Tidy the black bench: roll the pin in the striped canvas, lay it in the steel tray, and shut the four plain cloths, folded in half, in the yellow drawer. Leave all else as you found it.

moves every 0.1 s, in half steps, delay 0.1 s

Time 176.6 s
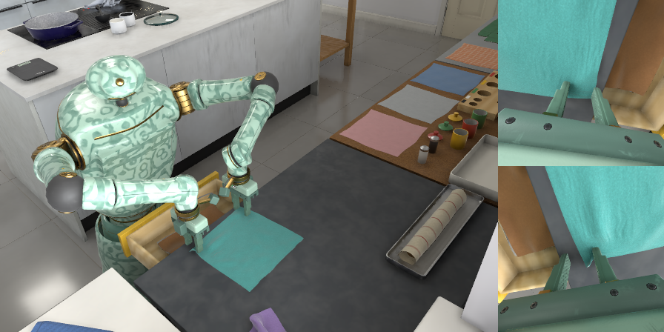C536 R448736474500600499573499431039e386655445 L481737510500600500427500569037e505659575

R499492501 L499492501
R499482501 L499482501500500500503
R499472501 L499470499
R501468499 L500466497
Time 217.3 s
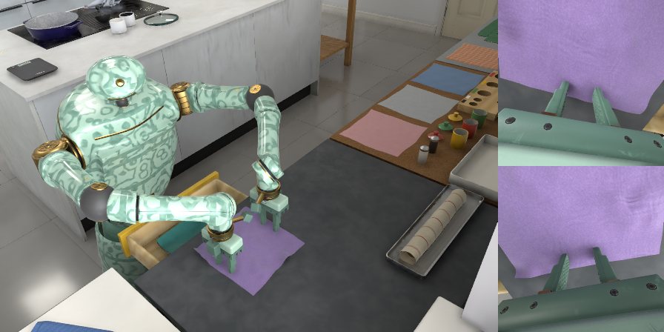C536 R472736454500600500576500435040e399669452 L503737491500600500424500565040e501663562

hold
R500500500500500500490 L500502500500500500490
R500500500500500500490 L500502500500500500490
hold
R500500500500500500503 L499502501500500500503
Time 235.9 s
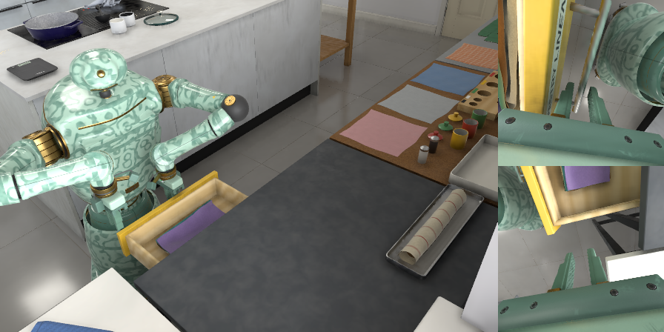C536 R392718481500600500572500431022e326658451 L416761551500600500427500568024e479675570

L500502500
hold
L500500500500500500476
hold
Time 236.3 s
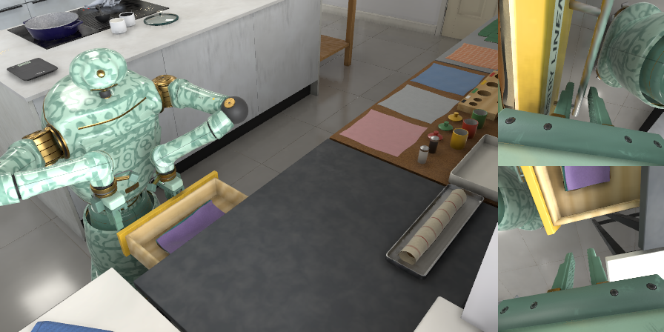C536 R392718481500600500572500431022e326658451 L416762551501600499427501568024e479676569

hold
hold
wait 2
L503500497497498497500
L507500493496498496500
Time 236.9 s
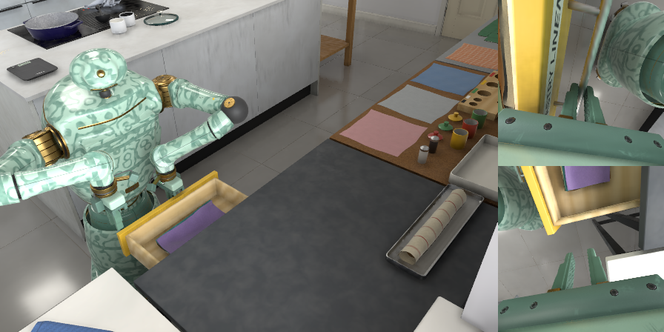C536 R392718481500600500572500431022e326658451 L416762551501600499428501569012e479676569

L513500487494498494500
L521500482493498493500
L526500478493498493500
L527500476493498493500
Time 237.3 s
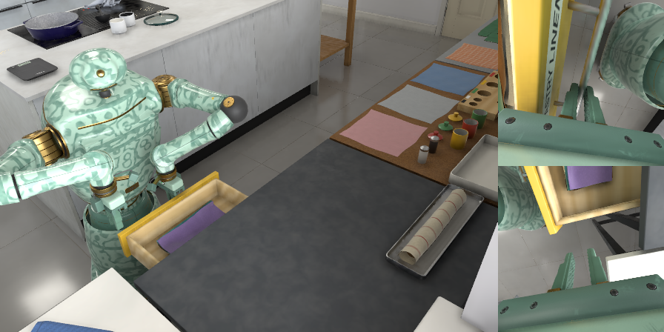C536 R392718482500600500572500431022e326658451 L417762550503600497428505569012e479676569

L530500473493498490500
L533500471490498487500
L536500468489498486500
L537500466486498486500
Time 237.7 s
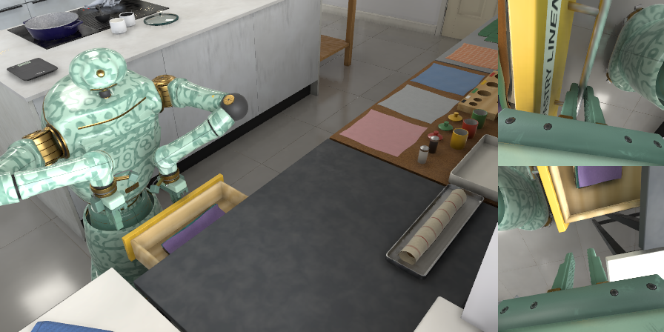C536 R392718481500600500572500431022e326658451 L422762545508599492429511569012e479673570

L541500462486496486500
L543500461489496486500
L544500459489498486500
L544500459486498486500
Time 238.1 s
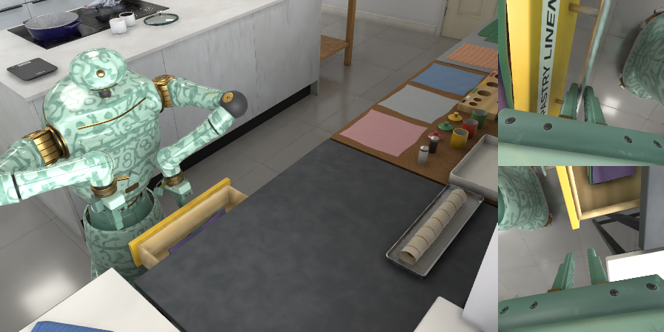C536 R392718481500600500572500431022e326658451 L429762538516597484430523568012e479671570

L547500459485498484500
L547500459485498484500
L550500457486496483500e496488493
L551500455486496483500e496490493
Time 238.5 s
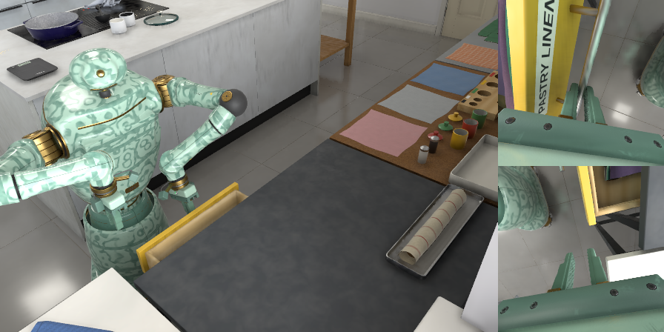C536 R392718481500600500572500431022e326658451 L437762531525594475433535565012e479670570

L551498455485496484500e494494494
L550498457485498484500
L546498461486498483500
L543498464486496483500
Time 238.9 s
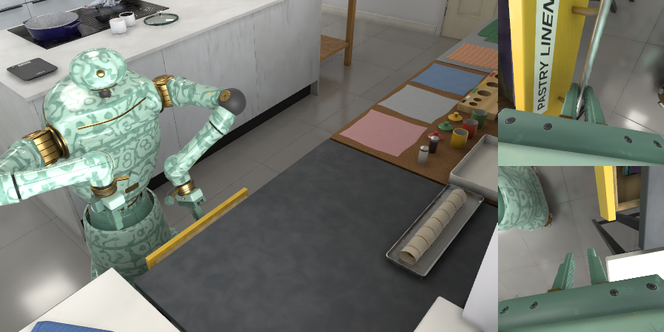C536 R392718481500600500572500431022e326658451 L446762522534588467437547561012e478668569

L538498468487496487500
L536498471492498491500
L533498473493498493500
L531498475493498493500
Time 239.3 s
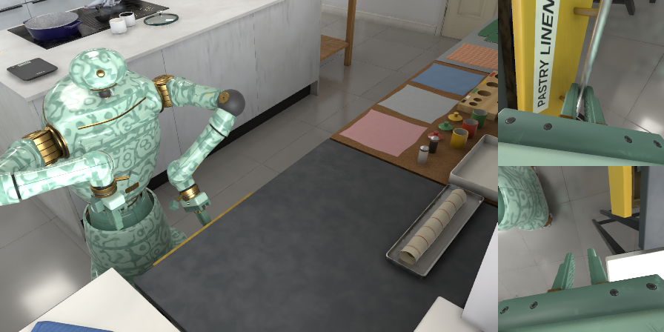C536 R392718481500600500572500431022e326658451 L453762516540583461441556557012e477669568

L531498478493498493500
L528498480492498491500e492494491
L523498483492496491500e482482479
L517498489494496491500e479476476
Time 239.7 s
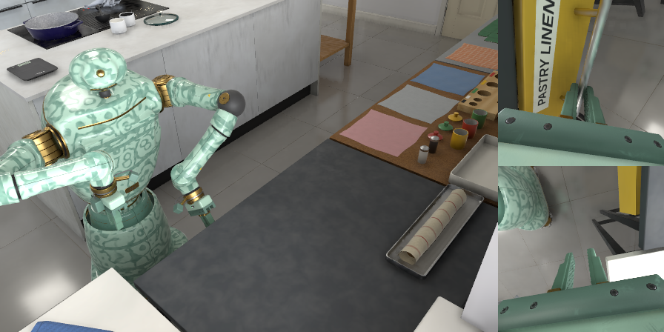C536 R392718481500600500572500431022e326658451 L457762511543579457443561555012e477669567

L511498494e483484483
Le493492493
hold
L507498499499498499500
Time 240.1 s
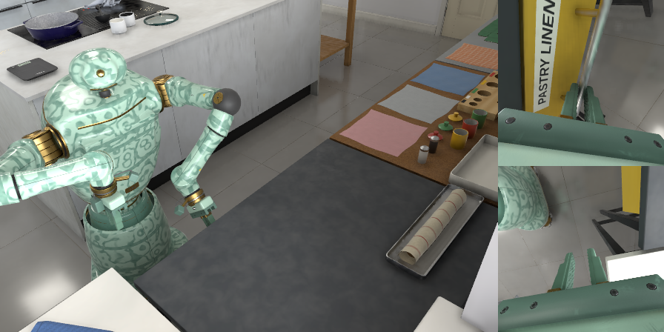C536 R392718481500600500572500431022e326658451 L459762510546577456444563554012e474666564

hold
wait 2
L507498499
L510498496
L511498494
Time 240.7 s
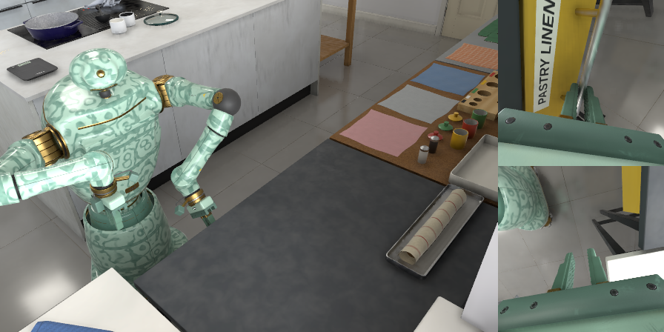C536 R392718481500600500572500431022e326658451 L459762510546577456444564554012e474666564

L511498492
L510498493
L510498493
hold
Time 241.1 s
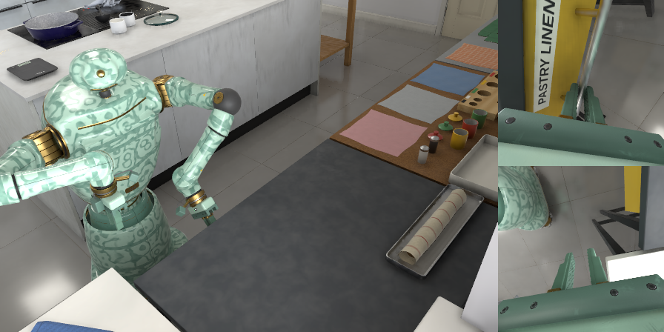C536 R392718481500600500572500431022e326658451 L460762509546577456444563554012e474666564

hold
L504498499
L501498501499498499512
hold
hold
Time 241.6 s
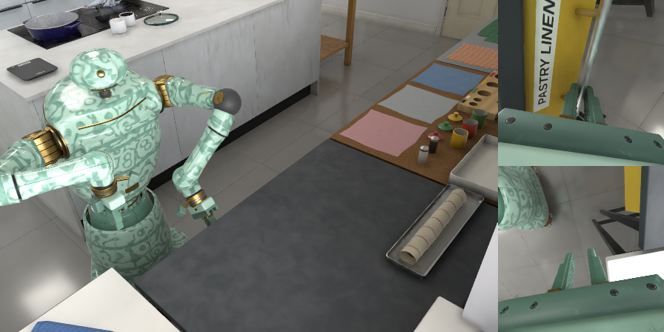C536 R392718481500600500572500431022e326658451 L460762509546577456444563554012e474666564

hold
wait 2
L499498501
L494492503500500500503
L490486507
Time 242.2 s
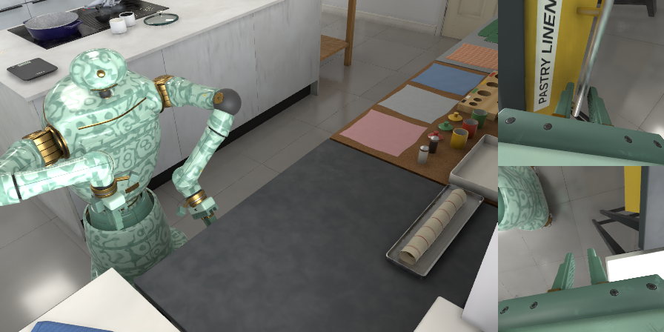C536 R392718481500600500572500431022e326658451 L460762509547577456444564553024e474666564

L486478514
L481470518
L479464521
L479462521500500500506
